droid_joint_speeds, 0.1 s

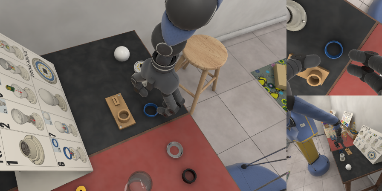R joints 114 11 -126 107 -54 14 17, 699 32 64, 0 0 -100, -97 26 0, 51, tips 0 -38 161, 15 36 163, -15 36 163. Torso joints 647. Camera 639 402 664, 14 -53 -84, -92 -39 9

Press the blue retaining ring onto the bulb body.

[-0.01, 0.01, 0.00, 0.01, 0.03, -0.04, -0.03, 0.66, 0.000, 0.000, 0.000, 0.000, 0.000, 0.000, 0.000, 0.000, 0.000, 0.000]
